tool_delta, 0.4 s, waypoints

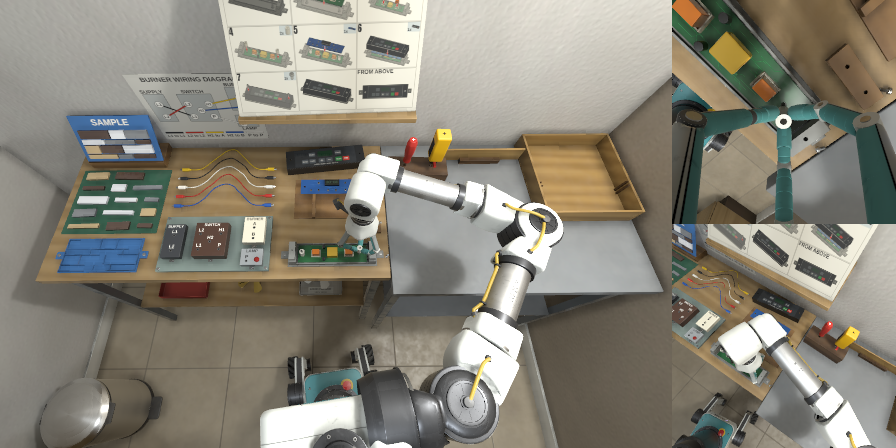R 66 899 358, 2 100 -1, 95 -2 33, 10, tips 0 -12 198, 9 5 199, -10 6 199. Camera 953, 0 90 44, 100 0 0

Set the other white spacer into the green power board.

R500499520500500500490t500508497i487494495m513492495
